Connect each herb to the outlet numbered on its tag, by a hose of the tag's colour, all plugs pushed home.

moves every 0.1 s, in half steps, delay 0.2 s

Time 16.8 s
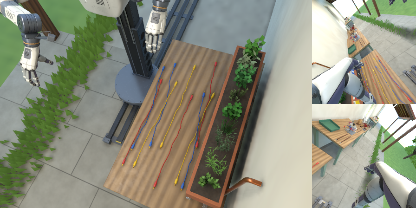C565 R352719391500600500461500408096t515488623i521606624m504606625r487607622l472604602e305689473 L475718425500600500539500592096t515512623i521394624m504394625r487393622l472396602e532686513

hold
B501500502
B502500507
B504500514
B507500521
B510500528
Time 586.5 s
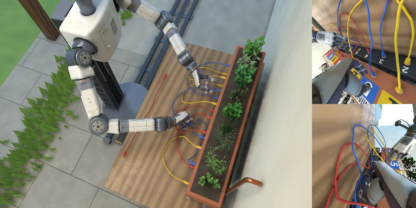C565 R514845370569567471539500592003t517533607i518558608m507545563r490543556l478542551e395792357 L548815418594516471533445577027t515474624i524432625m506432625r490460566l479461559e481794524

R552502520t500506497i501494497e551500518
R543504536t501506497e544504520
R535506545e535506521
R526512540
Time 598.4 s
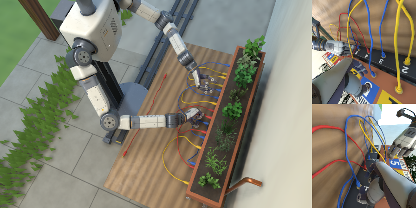C565 R529843375570566471538500592017t517525607i517569607m506544575r490540566l479539560e409793362 L548816418594516471533445577027t515474624i524432625m506432625r490460566l479461559e481794524

R499498499
hold
hold
hold
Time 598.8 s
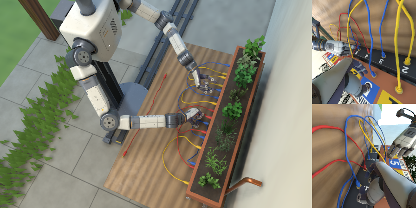C565 R529843375570565471538500592017t517525607i517569607m506544575r490540566l479539560e409792362 L548816418594516471533445577027t515474624i524432625m506432625r490460566l479461559e481794524

Rt500500501i500500503
Rt500495508i499508511m500501511
Rt502481516i502521517m499509531
Rt499469515i505531513m499537546
Rt499471508i505524505m501559537
Rt498481501i505511501m502547518
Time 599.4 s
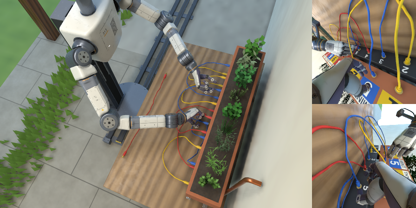C565 R529843375570565471538500592038t519513620i517585623m505547597r490540566l479539560e409792362 L548816418594516471533445577027t515474624i524432625m506432625r490460566l479461559e481794524

Rt498492499i503505499m502531502
Rm501518498
Rm501514498
hold
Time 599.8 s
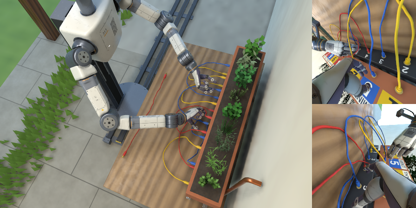C565 R529843375570565471538500592096t516488623i523604625m506603626r490540566l479539560e409792362 L548816418594516471533445577027t515474624i524432625m506432625r490460566l479461559e481794524

hold
Rm500501500
Rt500507502i500496501m500492501
R501500501496498499500t500515502i500488501m500482501
R501500501493498496500t500514501i500487500
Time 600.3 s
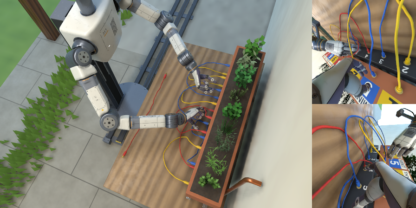C565 R529843375570566471538500592096t515488623i523605624m507613625r490540566l479539560e409792362 L548816418594516471533445577027t515474624i524432625m506432625r490460566l479461559e481794524

R502500504488498495500i500489500m500488500
R500500503486498495500t500504500i501489500m500488500
R502500504486496495500t500503500i501488500m500488500
R502500504486496495500t500505500i500489500m500488500
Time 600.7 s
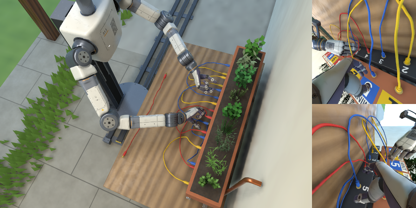C565 R529843376572561468537506593071t515504625i523588626m507591625r490540566l479539560e408792362 L548816418594516471533445577027t515474624i524432625m506432625r490460566l479461559e481794524

R502500504486498495500t500507499i500488500m500488500
R499500504486498495500t500509500i500488500m500488500
R499500504486496495500t500510500i500487500m500488500
R502500504486496495500t500511500i500494500m500488500
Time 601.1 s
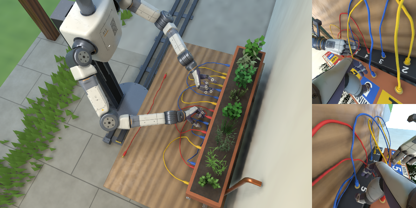C565 R529843376575555463535514593048t515511624i524572626m507575625r490540566l479539560e408793362 L548816418594516471533445577027t515474624i524432625m506432625r490460566l479461559e481794524

R502502504484498494500t500510500i500494500m500494500
R500502506484498494500t500511500m500495500
R500500506486498495500t500504499i500497499m500497499
R502500504486498495500t501518495i498489497m499488496r500500499l500500498
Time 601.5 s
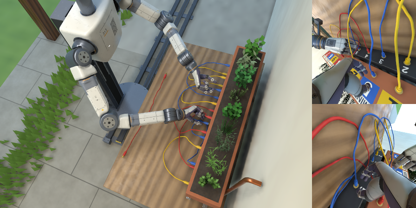C565 R530843377578548460534522591027t515522625i524564626m507565626r490540566l479539560e407793363 L548816418594516471533445577027t515474624i524432625m506432625r490460566l479461559e481794524

R500502503486496495500t500504499i499498499m500498499r500500501l500500499
R500502503486496495500t501519494i499492497m499493497r500500499l500500498
R500500503486498495500t499496502i501506501m500505502r500500501l500500501
R502500504486498495500t500503499i500499500m500498500r500500499l500499500
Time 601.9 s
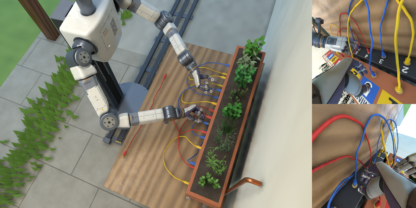C565 R530842378581540456532532589007t516536622i523557624m506558623r490540566l479539559e406796364 L548816418594516471533445577027t515474624i524432625m506432625r490460566l479461559e481794524

R502500504486496495500t499491503i501506502m500506502r500500501l500500501
R502502504484496494500t500495502m500504501
R500502503484498494500
R500502503486498495500
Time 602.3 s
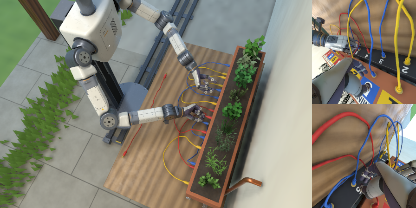C565 R530842378583533455532539587010t515535623i523560624m506560624r490540566l479539559e406797366 L548815418594516471533445577027t515474624i524432625m506432625r490460566l479461559e481794524

R500500503486498495500
R502502504486496495500
R502502504486496495500m501501501
R501502501486498495500
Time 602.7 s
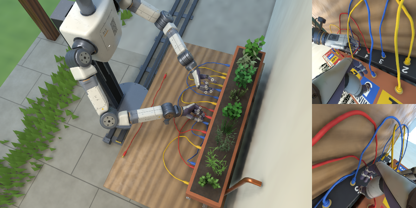C565 R530842379585524453532547582016t515531624i524562625m506562625r490540566l479539560e405800369 L548815418594516471533445577027t515474624i524432625m506432625r490460566l479461559e481794524

R501504501487498494500
R500508500490498496500
R500512494494498497500
R499518489
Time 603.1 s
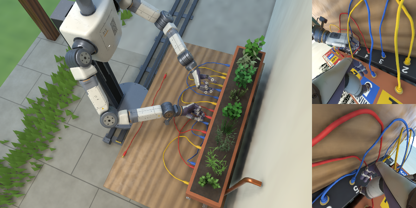C565 R531843379586517453532554578016t515531624i524562625m507562625r490540566l479539560e404802371 L548815418594516471533445577027t515474624i524432625m506432625r490460566l479461559e481794524

R501520487m500502500
R501520487
R499518489m499502500
R500516492
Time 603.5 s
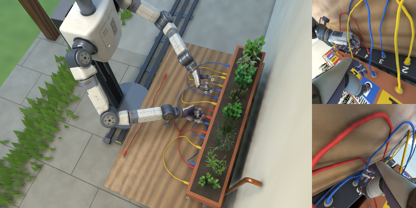C565 R531846377587516453532554578016t515531624i524562625m507562625r490540566l479539560e404802370 L548816418594516471533445577027t515474624i524432625m506432625r490460566l479461559e481794524

R500510494m500502501
hold
hold
hold
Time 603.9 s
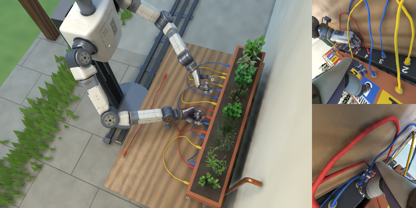C565 R531848375587516453532554578016t515531624i524562625m506562625r490540566l479539560e405801370 L548815418594516471533445577027t515474624i524432625m506432625r490460566l479461559e481794524

hold
Rt500505500i500496500m500496500
Rm500495500
R501500501t500505500i500496500m500495500
Rt500504500i500496500m500495500
Rt500504500i500496500m500495500
Rt500504500i500501500m500495500
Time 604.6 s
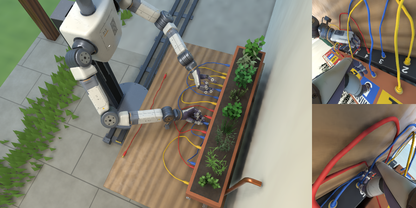C565 R531848376587516453532554578006t515536624i524558625m506557625r490540566l479539560e405801370 L548816418594516471533445577027t515474624i524432625m506432625r490460566l479461559e481794524

Rt500505500m500495500
Rt500508497i499495499m500496498
Rt503527487i497483494m499487492r500500497l500500498
Rt504532482i496479492m499485490l501500497
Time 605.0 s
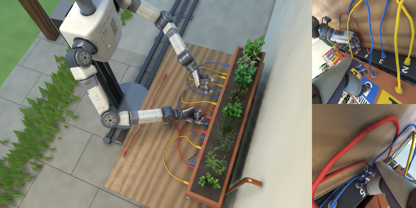C565 R531848376587516453532554578000t515541625i524559625m506551626r490540566l479539560e405801370 L548815418594516471533445577027t515474624i524432625m506432625r490460566l479461559e481794524

Rt503523489i496485494m499490494r500500497
Rt503521490i494488495m500493496r500500497l501501497
Rt503522488i494491496m500492495r500500497
Rt504527485i495487494m500489494r500500497l500500498
